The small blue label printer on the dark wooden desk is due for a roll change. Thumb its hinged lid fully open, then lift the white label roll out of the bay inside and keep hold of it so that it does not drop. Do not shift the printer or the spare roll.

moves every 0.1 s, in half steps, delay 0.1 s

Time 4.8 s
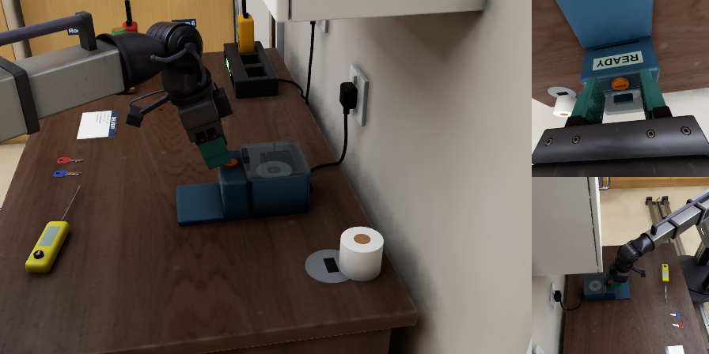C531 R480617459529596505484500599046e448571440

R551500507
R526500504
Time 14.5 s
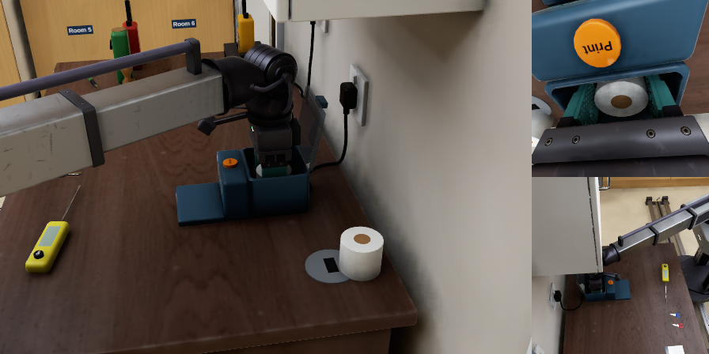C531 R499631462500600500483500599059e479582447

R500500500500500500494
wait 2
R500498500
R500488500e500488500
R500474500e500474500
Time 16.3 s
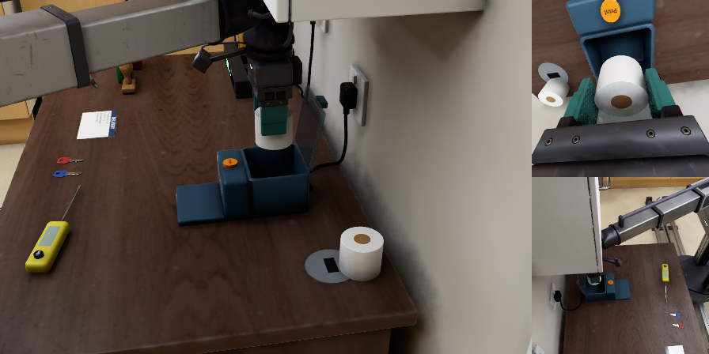C531 R499604462500600500483500599059e479556447

hold
hold
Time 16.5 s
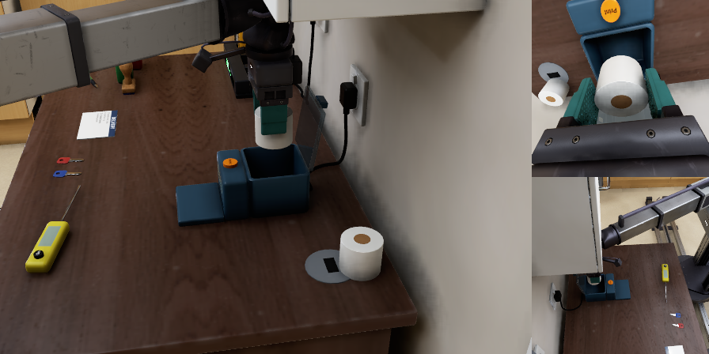C531 R499604462500600500483500599059e479556447

hold
hold
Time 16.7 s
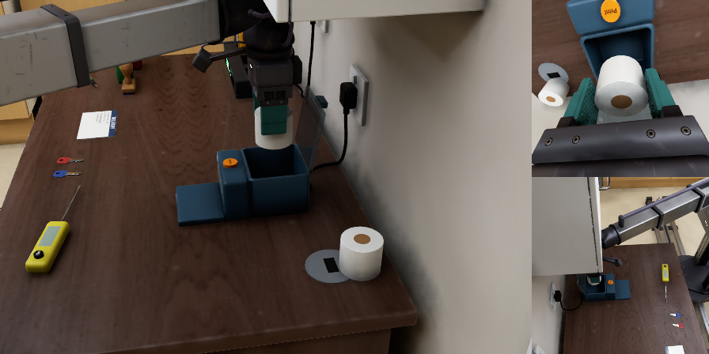C531 R499604462500600500483500599059e479556447

hold
hold
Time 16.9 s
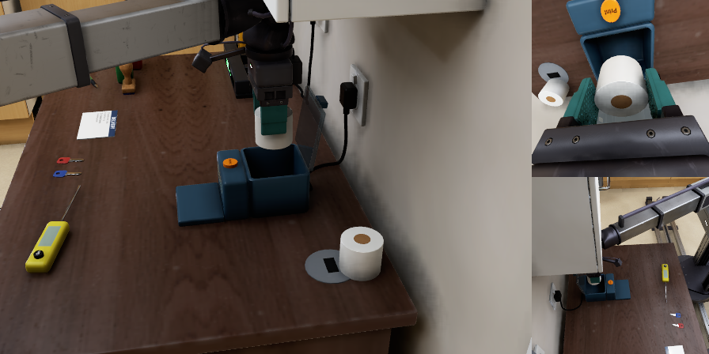C531 R499604462500600500483500599059e479556447

hold
hold
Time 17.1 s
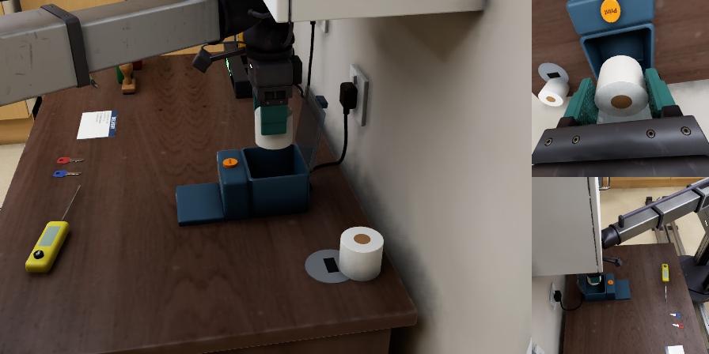C531 R499604462500600500483500599059e479556447

done
